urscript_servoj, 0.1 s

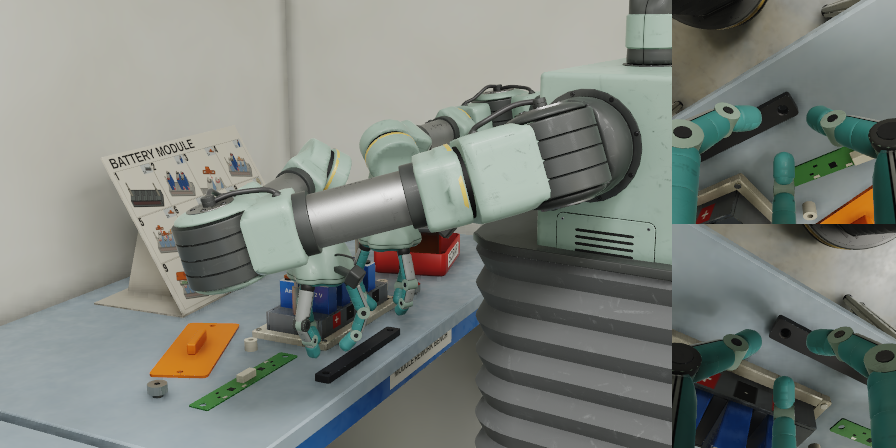R joints 84 20 -93 108 -131 104 138, 436 -33 917, 0 0 -100, -14 99 0, 40, tips 0 -28 147, 24 14 146, -25 14 147. L joints 71 41 -78 122 -143 120 137, 407 166 917, -1 -1 -100, -14 99 0, 40, tips 0 28 146, 24 -14 146, -24 -14 146. Torso joints 392. Base. Camera -409 1163 1392, 60 -76 -23, -79 -62 -2
servoj([1.4633, 0.3422, -1.6315, 1.8780, -2.2778, 1.8199, 2.4043]) # right
rq_move(183) # right
set_thumb([0.000, -0.028, 0.147]) # right
set_index([0.024, 0.014, 0.146]) # right
set_middle([-0.025, 0.014, 0.147]) # right
servoj([1.2461, 0.7102, -1.3600, 2.1307, -2.4887, 2.0871, 2.3838]) # left
rq_move(183) # left
set_thumb([0.000, 0.028, 0.146]) # left
set_index([0.024, -0.014, 0.146]) # left
set_middle([-0.024, -0.014, 0.146]) # left
set_torso([0.392])
set_base([0.000, 0.000, 0.0000])

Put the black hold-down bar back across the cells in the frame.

servoj([1.4176, 0.3422, -1.6536, 1.8600, -2.3122, 1.7867, 2.4083]) # right
rq_move(182) # right
set_index([0.025, 0.014, 0.146]) # right
set_middle([-0.024, 0.014, 0.146]) # right
servoj([1.1927, 0.7036, -1.3794, 2.1078, -2.5282, 2.0433, 2.3905]) # left
rq_move(184) # left
set_thumb([0.000, 0.027, 0.146]) # left
set_middle([-0.025, -0.013, 0.146]) # left
set_base([0.000, 0.000, 0.0001])
